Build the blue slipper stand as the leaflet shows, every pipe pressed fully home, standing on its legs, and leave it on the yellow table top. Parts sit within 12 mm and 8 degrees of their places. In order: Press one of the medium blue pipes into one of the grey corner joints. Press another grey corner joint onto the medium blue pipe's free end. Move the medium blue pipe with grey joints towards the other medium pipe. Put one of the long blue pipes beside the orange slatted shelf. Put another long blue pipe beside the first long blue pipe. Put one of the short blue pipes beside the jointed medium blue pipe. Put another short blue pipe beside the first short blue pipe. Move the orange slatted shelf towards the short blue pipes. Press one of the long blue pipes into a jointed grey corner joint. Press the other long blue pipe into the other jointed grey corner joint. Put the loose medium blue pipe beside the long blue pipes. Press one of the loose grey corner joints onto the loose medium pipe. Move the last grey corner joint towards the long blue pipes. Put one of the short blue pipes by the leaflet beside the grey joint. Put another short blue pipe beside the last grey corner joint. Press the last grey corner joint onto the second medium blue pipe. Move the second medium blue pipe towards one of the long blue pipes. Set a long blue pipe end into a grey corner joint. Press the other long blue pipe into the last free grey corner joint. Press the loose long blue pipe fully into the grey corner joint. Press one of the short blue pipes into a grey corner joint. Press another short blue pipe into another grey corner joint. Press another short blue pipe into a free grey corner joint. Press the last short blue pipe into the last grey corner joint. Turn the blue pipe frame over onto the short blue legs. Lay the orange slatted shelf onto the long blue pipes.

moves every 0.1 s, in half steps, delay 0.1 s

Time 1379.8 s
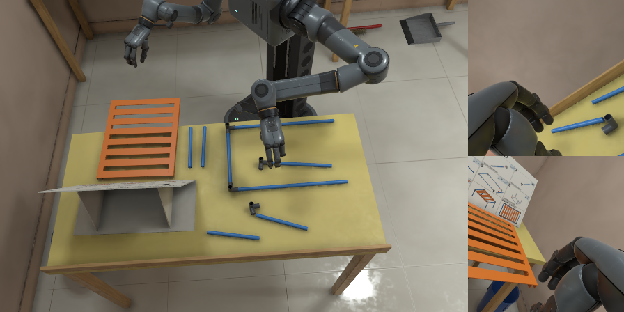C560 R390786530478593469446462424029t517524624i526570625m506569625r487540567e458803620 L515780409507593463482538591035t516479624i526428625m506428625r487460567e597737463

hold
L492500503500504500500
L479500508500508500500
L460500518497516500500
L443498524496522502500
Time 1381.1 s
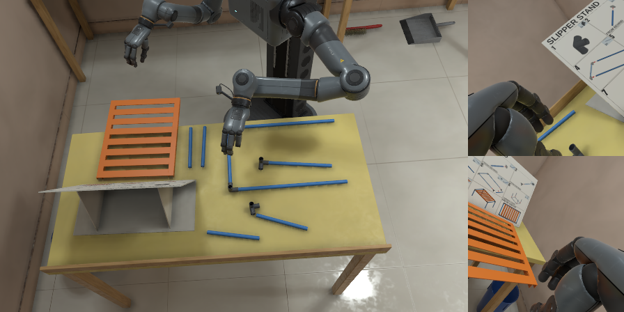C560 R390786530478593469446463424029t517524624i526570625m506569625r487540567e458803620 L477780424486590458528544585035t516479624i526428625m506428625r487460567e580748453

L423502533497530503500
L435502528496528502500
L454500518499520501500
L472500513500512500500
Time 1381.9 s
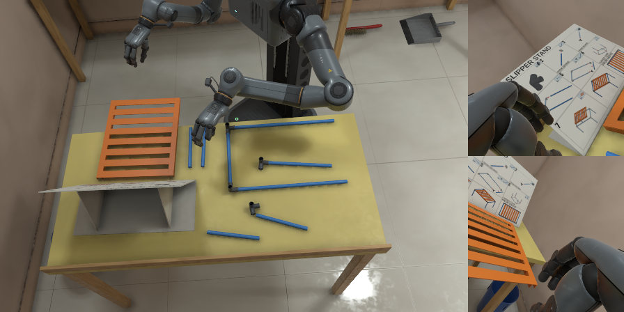C560 R390786530478593469446463424029t517524624i526570625m506569625r487540567e458803620 L459780431476588460548547575035t516479624i526428625m506428625r487460567e571755451

hold
B500500501
B500500507
B500500519
R501500499 L503500500 B500500534
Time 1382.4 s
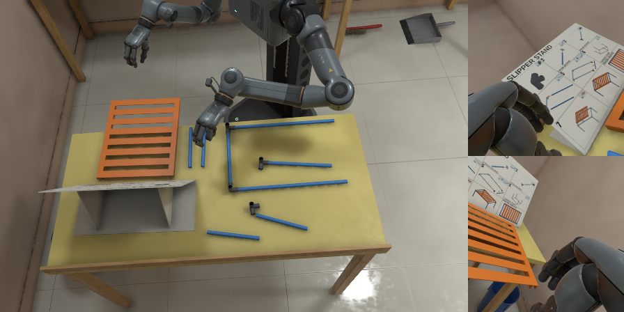C560 R391786527479593469448463423029t517524624i526570625m506569625r487540567e457803618 L461780430476588460546547576035t516479624i526428625m506428625r487460567e574755452

L504500498 B500500547
B500500556
R501500499 B500500564
R501500499 L503500500 B500500571
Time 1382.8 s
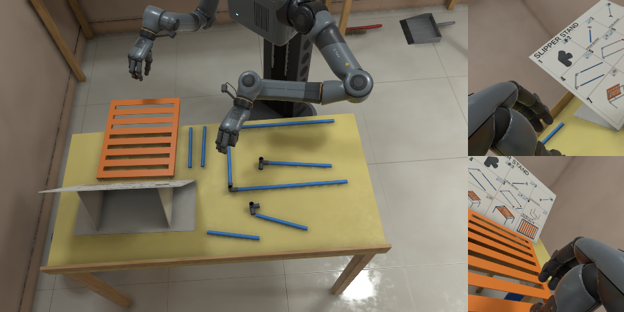C560 R400787506484593466461463416029t517524624i526570625m506569625r487540567e451803606 L485780421483588457533547582035t516479624i526428625m506428625r487460567e593754461

B500500575
B500500577
L500498500499500501500 B500500575
B500500572
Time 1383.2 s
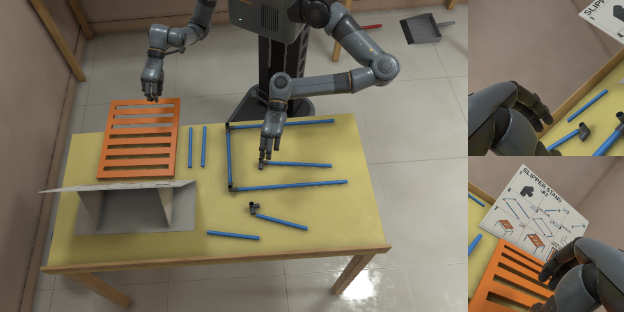C560 R418787479492593463481463409029t517524624i526570625m506569625r487540567e445803588 L521780416493588454514547587035t516479624i526428625m506428625r487460567e616754479

B500500566
B500500557
B500500547
L497500500 B500500535
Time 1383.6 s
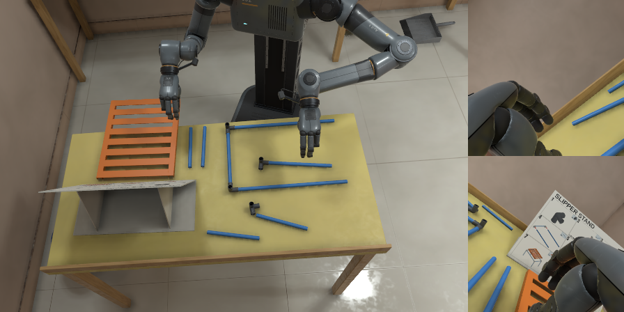C560 R436786461499593463497463407029t517524624i526570625m506569625r487540567e443803574 L548780417501588453498547588035t516479624i526428625m506428625r487460567e631754497

R496500502 B500500522
L497500500 B501500510
L497500500 B510500508
R499500501 B525500516
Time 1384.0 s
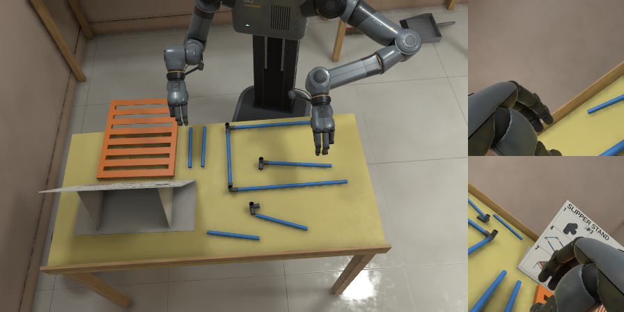C560 R441786456501593462501462407029t517524624i526570625m506569625r487540567e443803568 L555780418503588453494548588035t516479624i526428625m506428625r487460567e634755500

L498504493 B538501527
R499506489 B544501533
L503504494 B540501529
R503498503 B527501520
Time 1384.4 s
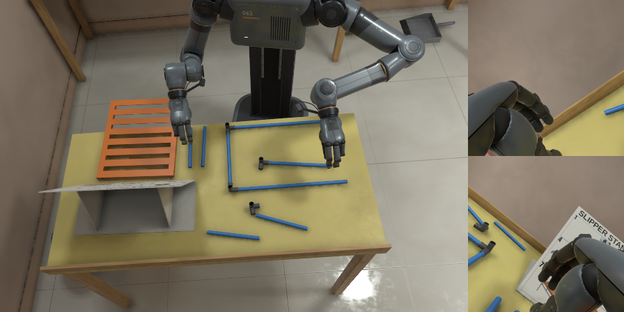C560 R447787431504593463509463408029t517524624i526570625m506569625r487540567e440803545 L564781402507588454487547587035t516479624i526428625m506428625r487460567e636755492

R500494508 L499494507 B511500508
hold
L499494507
hold
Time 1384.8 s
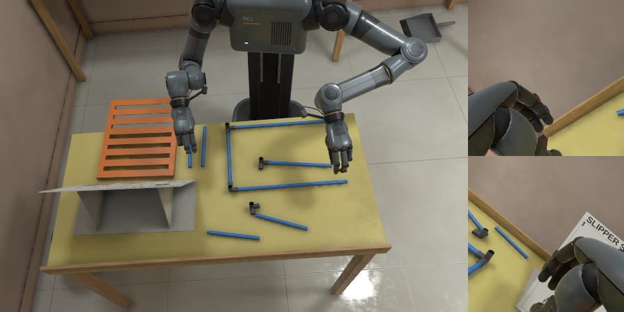C560 R449786429504593463511462408029t517524624i526570625m506569625r487540567e439803541 L566780401508588453485547587035t516479624i526428625m506428625r487460567e637755491

hold
hold
R500500503
hold
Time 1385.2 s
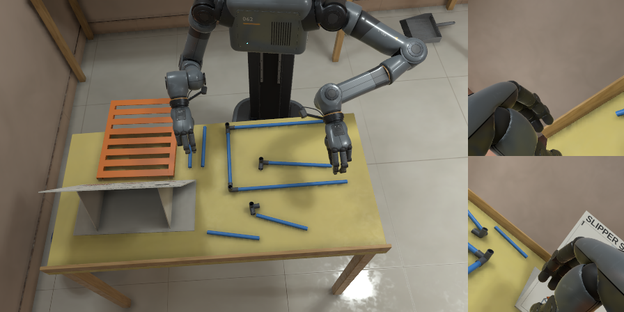C560 R448786429504593463510463408029t517524624i526570625m506569625r487540567e439803541 L566780401508588453485547587035t516479624i526428625m506428625r487460567e637755491

hold
hold
L490500496500496500500
L476498494500492500500
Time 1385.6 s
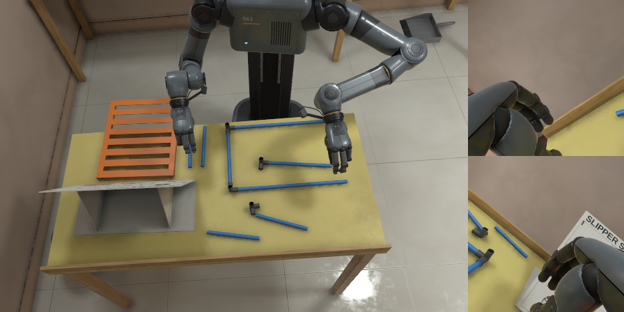C560 R449786429504593463510463408029t517524624i526570625m506569625r487540567e439803541 L565780401508588454484547587035t516479624i526428625m506428625r487460567e636756490

L453498487499484499500
L429498480499476499500
L409496475499470499500
L399494475499468499500e366536407
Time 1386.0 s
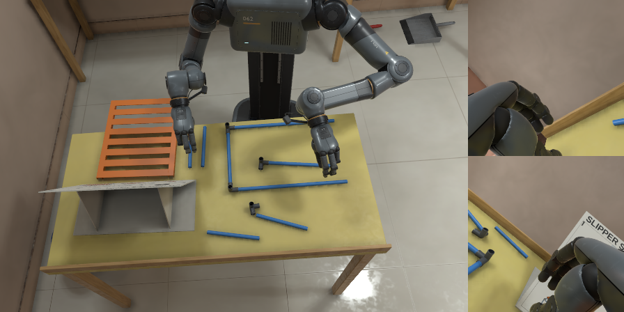C560 R449786429504593463510463408029t517524624i526570625m506569625r487540567e439803541 L552779397517588455470548583035t516479624i526428625m506428625r487460567e618767475

L397498475500468500500e361518419
L399502475503472503500e363508437
L407512476510478506500e380502457
L414522477518486510500
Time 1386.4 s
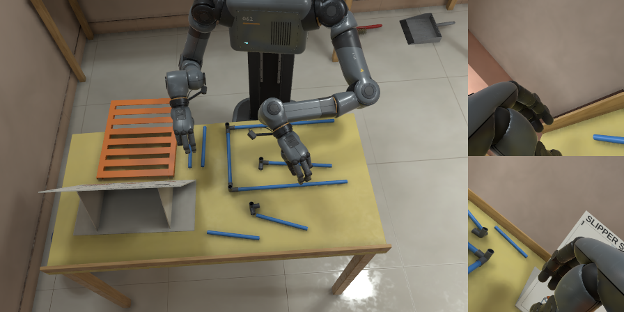C560 R448787429504593463510463408029t517524624i526570625m506569625r487540567e439803541 L530780391524589462453545576035t516479624i526428625m506428625r487460567e589769460

L419532476524494516500
L422538476528498520500
L425540473530500521500
L426540474528500522500
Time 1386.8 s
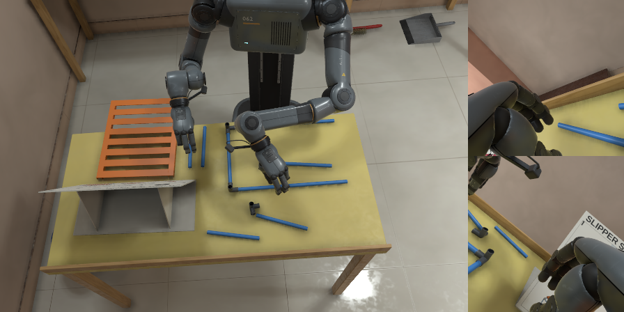C560 R448786429504593463510463408029t517524624i526570625m506569625r487540567e439803541 L513788386514597482446523581035t516479624i526428625m506428625r487460567e570768458

L432538477525500520500
L442532481522500517500
L460522485515500513500
L477514490508500509500
